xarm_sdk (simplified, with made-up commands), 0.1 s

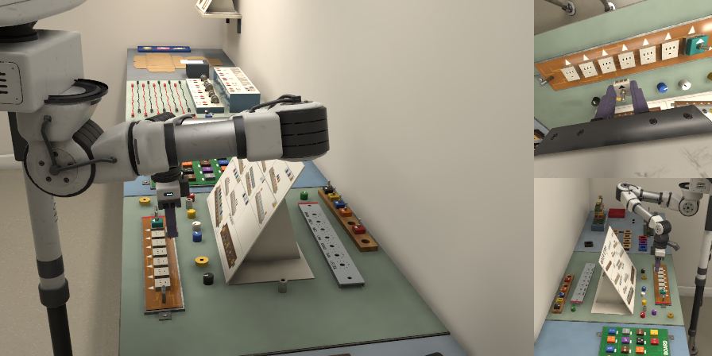R 339 277 85, 7 1 -100, -26 97 -1, 26. Base. Camera 570 -807 670, -2 92 -39, 100 4 4
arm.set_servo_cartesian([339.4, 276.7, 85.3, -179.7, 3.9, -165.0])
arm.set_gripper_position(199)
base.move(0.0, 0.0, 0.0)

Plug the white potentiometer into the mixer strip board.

arm.set_servo_cartesian([310.6, 283.5, 70.3, -179.8, 3.7, -165.0])
arm.set_gripper_position(0)
base.move(0.1, 0.2, 0.0)
